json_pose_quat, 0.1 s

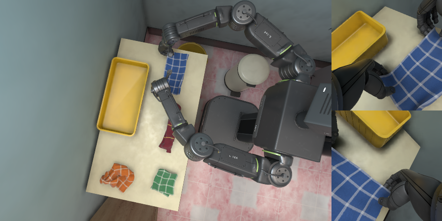R 606 -228 25, -48 -2 -88, 88 3 -48, 24, tips 13 21 104, 18 58 105, 3 56 105, -11 58 103, -24 57 92. L 585 -45 27, -49 -13 -86, -87 8 48, 23, tips 13 -21 105, 18 -57 106, 3 -57 105, -11 -57 103, -24 -59 92. Base. Camera 521 147 995, 2 -7 -100, -96 -27 0
{"right": {"position": [0.606, -0.228, 0.025], "rotation": [0.171, -0.672, -0.697, 0.180], "gripper": 0.024, "thumb": [0.013, 0.021, 0.104], "index": [0.018, 0.058, 0.105], "middle": [0.003, 0.056, 0.105], "ring": [-0.011, 0.058, 0.103], "little": [-0.024, 0.057, 0.092]}, "left": {"position": [0.585, -0.045, 0.027], "rotation": [0.228, 0.665, -0.700, -0.125], "gripper": 0.023, "thumb": [0.013, -0.021, 0.105], "index": [0.018, -0.057, 0.106], "middle": [0.003, -0.057, 0.105], "ring": [-0.011, -0.057, 0.103], "little": [-0.024, -0.059, 0.092]}, "base": [0.000, 0.000, 0.000]}

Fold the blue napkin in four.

{"right": {"position": [0.604, -0.228, 0.027], "gripper": 0.027, "thumb": [0.013, 0.019, 0.104], "index": [0.017, 0.059, 0.105], "middle": [0.003, 0.059, 0.105], "ring": [-0.011, 0.060, 0.103], "little": [-0.023, 0.060, 0.091]}, "left": {"position": [0.583, -0.044, 0.029], "gripper": 0.026, "thumb": [0.013, -0.020, 0.105], "index": [0.017, -0.059, 0.106], "middle": [0.003, -0.058, 0.105], "ring": [-0.011, -0.059, 0.102], "little": [-0.023, -0.061, 0.091]}}
